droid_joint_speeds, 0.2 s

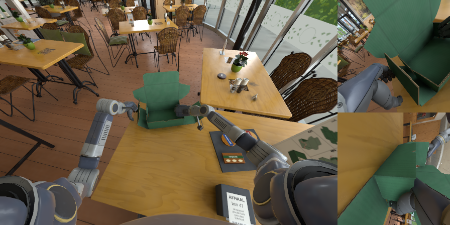R joints 44 47 -84 70 86 -33 -107, 610 -104 26, 71 6 -70, -8 100 0, 0, tips 12 36 124, 21 48 125, 2 49 124, -12 49 121, -27 54 109. L joints 41 32 -50 92 26 -74 7, 552 196 83, -1 -8 -100, -99 15 0, 52, tips 15 -14 124, 20 -81 125, 4 -80 125, -12 -81 122, -28 -83 109. Torso joints 582. Base. Head -3 52. Camera 107 -2 657, 62 -3 -78, -5 -100 0

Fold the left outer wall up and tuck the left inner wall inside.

[0.00, 0.00, 0.00, 0.00, 0.00, 0.00, 0.00, 1.00, 0.000, 0.000, 0.000, 0.000, 0.000, 0.000, 0.000, 0.000, 0.000, 0.000, 0.000, 0.000, 0.000, 0.000, 0.000, -0.07, 0.46, 0.02, -0.29, 1.04, -0.16, -1.24, 0.46, 0.000, 0.000, 0.000, 0.007, 0.001, -0.001, 0.000, 0.000, 0.000, 0.000, 0.000, 0.000, 0.000, 0.000, 0.000, 0.000, 0.000, 0.000, 0.00, 0.00, 0.00]
